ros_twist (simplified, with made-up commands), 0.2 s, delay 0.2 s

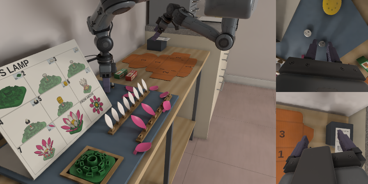R 493 -309 133, 60 -11 -79, 27 -90 33, 94. L 429 342 36, 0 0 -100, 57 -82 0, 32. Base. Camera -158 1121 512, 43 -78 -46, -88 -48 0

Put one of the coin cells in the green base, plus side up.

right_twist: {linear: {x: 0.000, y: 0.000, z: 0.000}, angular: {x: 0.00, y: 0.00, z: 0.00}}
right_gripper: {position: 0.094}
left_twist: {linear: {x: 0.000, y: 0.000, z: 0.004}, angular: {x: 0.00, y: 0.00, z: 0.00}}
left_gripper: {position: 0.016}
cmd_vel: {linear: {x: 0.000, y: 0.000}, angular: {z: 0.00}}
